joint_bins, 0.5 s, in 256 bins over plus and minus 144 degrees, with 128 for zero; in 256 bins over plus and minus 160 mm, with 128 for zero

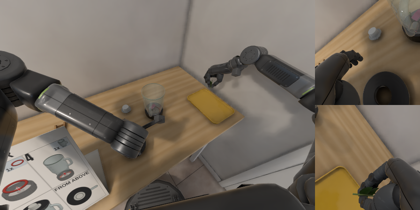R joints 72 67 -67 84 96 -60 -29, 526 -387 124, 4 -4 -100, 76 65 0, 1, tips 16 35 123, 24 46 124, 6 57 124, -10 43 56, -22 42 51. L joints 101 14 -112 135 63 -100 147, 309 58 81, 0 0 -100, -91 -42 0, 96, tips 15 28 113, 21 -122 114, 4 -122 115, -13 -122 111, -28 -117 92. Torso joints 355. Base. Head -10 49. Camera 72 -16 544, 64 -11 -76, -17 -99 0

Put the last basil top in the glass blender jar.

137 124 131 138 121 119 150 0 128 130 127 127 127 128 128 128 128 128 128 128 128 128 128 128 128 128 128 128 128 128 254 128 128 128 128 128 128 128 128 128 128 128 128 128 128 128 128 128 128 128 128 128
